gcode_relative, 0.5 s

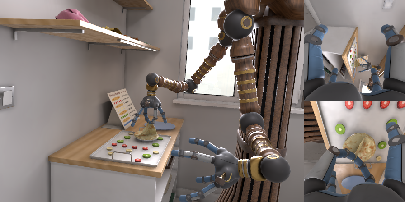R 526 -89 126, 1 -1 -100, 69 -72 2, 0, tips 0 -9 165, 121 0 175, 0 10 165, -121 0 175. L 239 561 143, 92 -31 -25, 39 62 67, 195, tips 0 110 179, 110 0 179, 0 -110 179, -110 0 179. Base. Camera 213 1417 512, 20 -97 -16, -98 -21 5

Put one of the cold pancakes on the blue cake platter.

T1 G91 G1 X17.3 Y-16.3 Z65.7 A0.7 B0.7 C0.0 S0.0
T2 G91 G1 X0.2 Y-0.3 Z0.2
